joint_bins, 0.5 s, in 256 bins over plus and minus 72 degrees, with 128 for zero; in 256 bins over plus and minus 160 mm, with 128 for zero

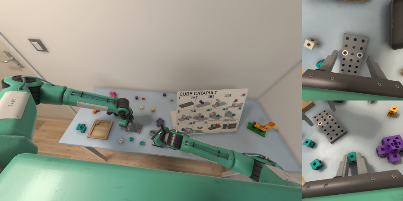R joints 28 32 -77 116 12 -50 33, 428 31 797, 43 57 -70, 79 -61 -1, 19. L joints 79 44 -116 114 67 -64 -20, 460 200 815, 1 1 -100, 99 -13 0, 74. Torso joints 702. Base. Head 6 50. Camera 131 9 1488, 64 7 -77, 11 -99 0

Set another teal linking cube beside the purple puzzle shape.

128 128 128 128 128 128 128 71 128 128 128 128 128 128 128 88 128 128 128 128 128 128
